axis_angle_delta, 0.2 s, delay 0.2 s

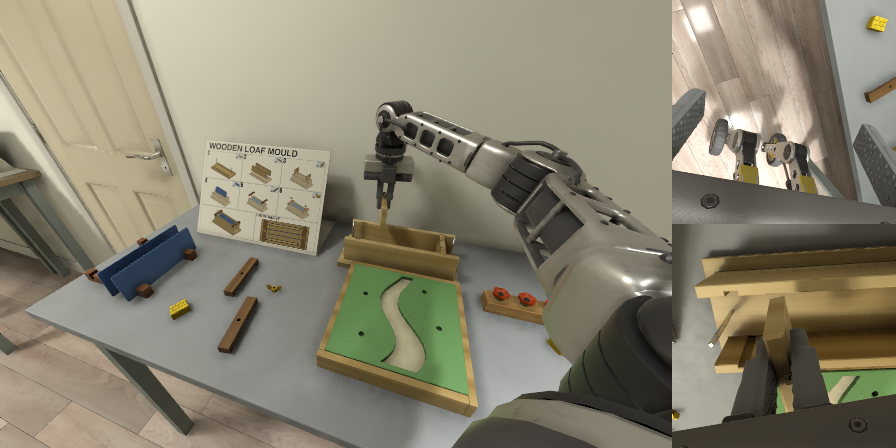R 505 -467 1017, 1 0 -100, -67 -74 0, 11. L 398 288 1150, 28 -21 -94, 13 -96 26, 110. Base. Head -34 33. Camera 114 -50 1318, 69 -47 -55, -56 -83 0

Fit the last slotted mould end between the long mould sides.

right position: 3.7 3.1 -1.2; rotation: 0.01 0.03 -1.00 9.6; gripper: 0.0
left position: 0.0 0.0 0.0
base: 0.0 0.0 0.0
head: -0.1 0.0
